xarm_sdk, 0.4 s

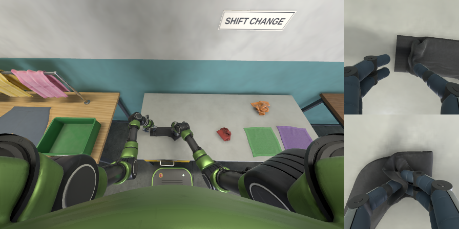R 469 -32 836, 0 0 -100, -79 -61 0, 0, tips 0 -8 143, 12 7 146, -12 6 146. L 484 188 858, 0 0 -100, 8 -100 0, 36, tips 0 27 145, 12 -26 146, -12 -26 146. Base. Head 0 60. Camera 100 1 1796, 50 0 -87, 0 -100 0
right.set_servo_cartesian([468.8, -32.1, 835.9, -180.0, -0.1, -52.5])
right.set_gripper_position(0)
right.move_thumb(0.0, -7.8, 143.3)
right.move_index(11.5, 6.9, 145.6)
right.move_middle(-11.5, 6.0, 145.7)
left.set_servo_cartesian([484.2, 188.3, 857.8, -179.9, -0.1, 4.4])
left.set_gripper_position(245)
left.move_thumb(0.0, 27.5, 145.3)
left.move_index(11.5, -25.9, 146.4)
left.move_middle(-11.5, -26.0, 146.3)
base.move(0.0, 0.0, 0.0)
head.move(0.0, 60.0)

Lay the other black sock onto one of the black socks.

right.set_servo_cartesian([468.7, -32.1, 835.7, -180.0, 0.0, -52.5])
right.set_gripper_position(245)
right.move_thumb(0.0, -26.3, 145.7)
right.move_index(11.5, 25.2, 146.3)
right.move_middle(-11.5, 25.6, 146.3)
left.set_servo_cartesian([484.2, 188.1, 857.9, -179.9, -0.1, 4.4])
left.set_gripper_position(243)
left.move_thumb(0.0, 27.6, 144.9)
left.move_index(11.5, -26.6, 146.3)
left.move_middle(-11.5, -26.3, 146.2)
